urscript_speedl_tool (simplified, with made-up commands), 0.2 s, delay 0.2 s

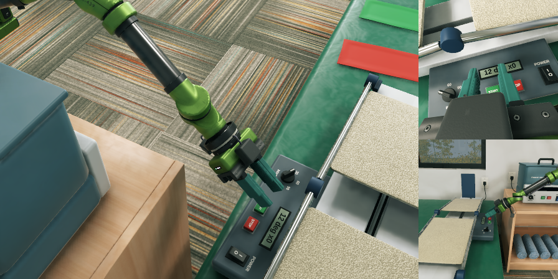R 117 672 418, 65 60 -47, -59 0 -81, 32. Camera 779, 0 77 63, 100 0 0

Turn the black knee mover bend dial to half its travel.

speedl(in_tool([-0.009, -0.104, 0.000, 0.57, 0.05, -0.39]), a=5)
rq_move(168)
